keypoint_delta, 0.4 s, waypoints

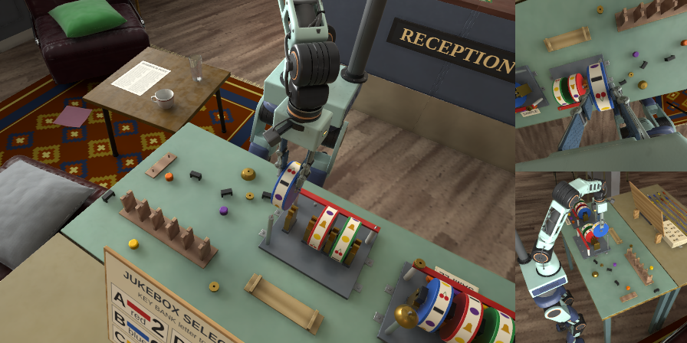R 105 587 497, 0 100 2, -85 -1 53, 34. Base. Camera 855, 4 76 65, 100 -5 0

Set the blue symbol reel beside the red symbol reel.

R552568505469500513527501477 B500500500
